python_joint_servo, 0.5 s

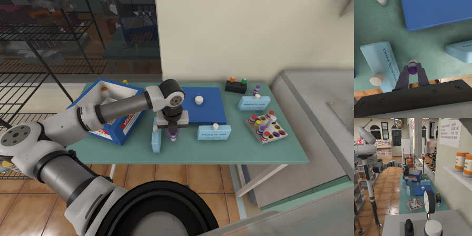R joints -50 88 91 133 92 91 111, 576 -98 60, 0 0 -100, -24 -97 0, 20. Torso joints 615. Base. Head -16 52. Camera 243 -20 599, 59 -17 -79, -27 -96 0
arm.servo_j([-0.881, 1.530, 1.590, 2.327, 1.613, 1.584, 1.934])
arm.gripper.move(0.020)
torso.move(0.615)
base.move(0.000, 0.000, 0.000)
head.move(-0.275, 0.905)

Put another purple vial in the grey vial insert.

arm.servo_j([-0.737, 1.646, 1.363, 2.263, 1.378, 1.681, 1.836])
arm.gripper.move(0.013)
torso.move(0.613)
